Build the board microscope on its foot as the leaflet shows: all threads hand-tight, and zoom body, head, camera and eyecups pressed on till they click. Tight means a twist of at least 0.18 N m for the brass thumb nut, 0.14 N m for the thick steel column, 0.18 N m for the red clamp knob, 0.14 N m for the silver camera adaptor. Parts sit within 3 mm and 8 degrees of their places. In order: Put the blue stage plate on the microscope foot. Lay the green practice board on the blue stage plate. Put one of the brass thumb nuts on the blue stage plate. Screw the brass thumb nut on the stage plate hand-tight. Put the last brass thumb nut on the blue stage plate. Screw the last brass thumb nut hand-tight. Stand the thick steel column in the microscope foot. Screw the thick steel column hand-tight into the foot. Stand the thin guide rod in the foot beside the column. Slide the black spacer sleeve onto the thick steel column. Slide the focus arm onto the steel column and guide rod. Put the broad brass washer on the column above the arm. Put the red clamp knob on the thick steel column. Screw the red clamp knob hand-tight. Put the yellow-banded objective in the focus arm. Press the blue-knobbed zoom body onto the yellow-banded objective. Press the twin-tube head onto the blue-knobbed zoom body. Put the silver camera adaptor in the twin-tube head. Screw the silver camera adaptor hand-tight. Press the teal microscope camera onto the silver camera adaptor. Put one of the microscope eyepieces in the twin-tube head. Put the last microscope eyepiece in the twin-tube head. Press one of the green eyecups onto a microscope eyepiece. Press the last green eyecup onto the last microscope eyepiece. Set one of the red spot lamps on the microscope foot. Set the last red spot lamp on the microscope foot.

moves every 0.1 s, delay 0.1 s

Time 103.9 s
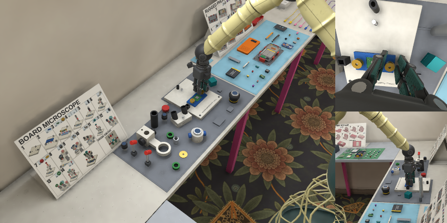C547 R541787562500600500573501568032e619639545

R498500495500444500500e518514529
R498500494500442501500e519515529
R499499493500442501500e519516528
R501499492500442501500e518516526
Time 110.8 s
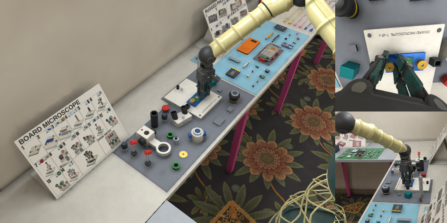C547 R545787557500600499406499466024e642661576

R497499500501527500500e492492492
hold
R500499501500502500500
hold
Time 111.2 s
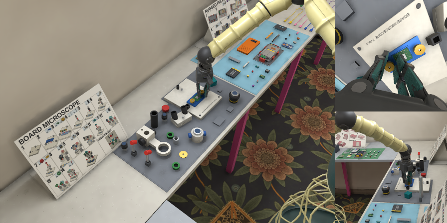C547 R544787556499600500400499499023e640659574

R500499500501501500500
R499499500501510500500
R497499501500521500500
R497499501500526499500
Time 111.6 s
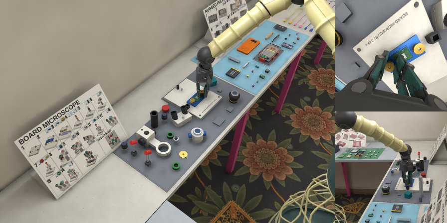C547 R543787557499600500401499510023e639658572

R497499501501527499500e492492491
R497499501501527500500
R497499502500528500500
R498499502500528500500
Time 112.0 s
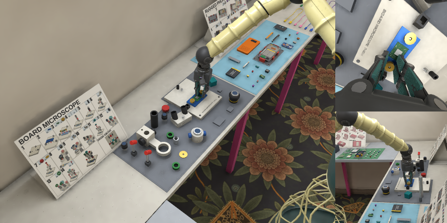C547 R542787557499600499413500549024e635655569

R500500499500500500500
hold
hold
hold
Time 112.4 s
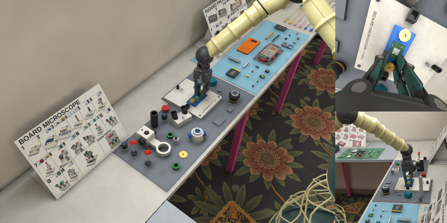C547 R542787557499600499416500554024e635654568

hold
R500500500500500500500
R500500500500505500500
R499500500500509500500
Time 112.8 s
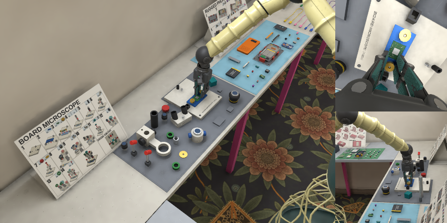C547 R542787557499600499416500555024e635654568

R499500500500508500500
hold
hold
R500499500500501500514
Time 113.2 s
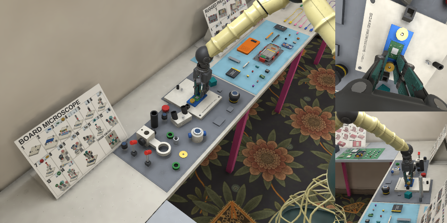C547 R542787557499600499420500561024e634654567

R500499500500501500506
hold
hold
hold
hold
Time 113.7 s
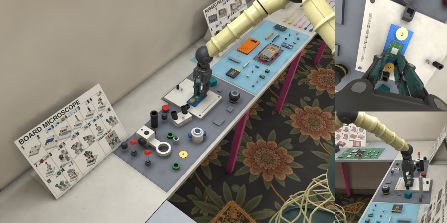C547 R542787557499600499421500561030e634653567

R500499499
R500494499
R500486500e507496502
R500476507500499500500e513494505
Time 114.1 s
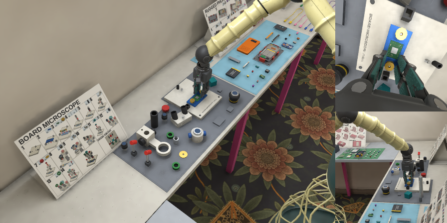C547 R541785558499600499421500561030e636652568

R501469515500498500500e518493506
R501464524500496500500e522493508
R501460532500495500505e523495509
R500457535500495499500e522496509
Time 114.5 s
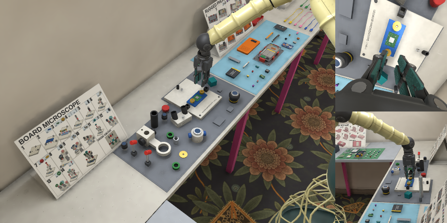C547 R542769567499600499418500557031e645649571

R501458536501495499500e520497508
R500459536501495500500
R500461536501495500500
R500469535500495499500
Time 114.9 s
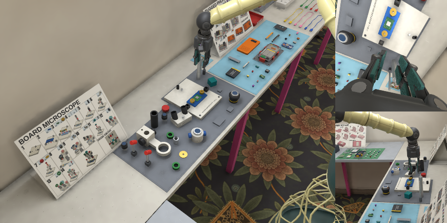C547 R542752583499600499414500551035e653648574

R500480534500495499500
R500492530501495500500
R501500524501496500500e501510506
R501506513
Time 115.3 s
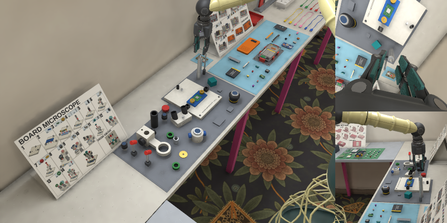C547 R542747597500600499410500545035e655651576

R500510505
R500508500
R500505499
hold
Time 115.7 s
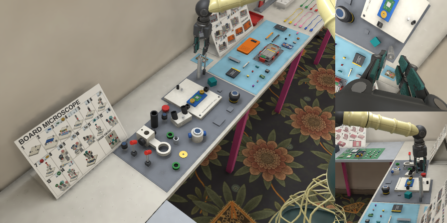C547 R542750598500600499410500544035e654653577

hold
hold
hold
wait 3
R501509499
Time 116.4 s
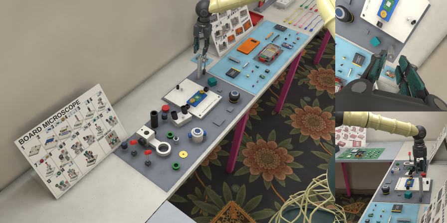C547 R542750598500600499410500544035e654653577

R501519498
R501524498
R500523499
R500522499
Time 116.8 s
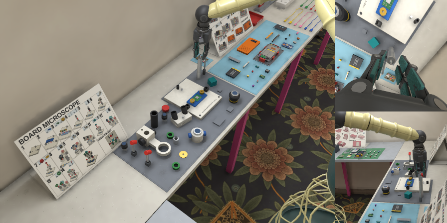C547 R543760598500600499410500544035e652656578

R500521499e497511504
R501518499
R500514499
R500509499
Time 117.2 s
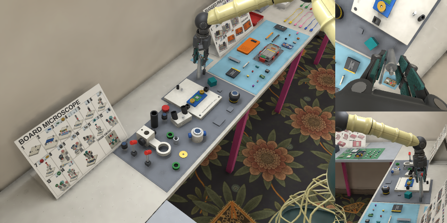C547 R543768598500600499410500544035e650660579

R500505499
R500501499
hold
R500499499500499500478
